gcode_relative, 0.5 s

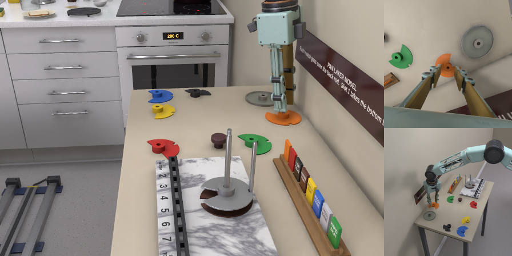R 1068 203 934, 13 -9 -99, 56 83 0, 46. Base. Camera 779 -788 1377, 3 88 -47, 100 -4 0

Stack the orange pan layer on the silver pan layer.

G91 G1 X0.0 Y-0.9 Z-20.0
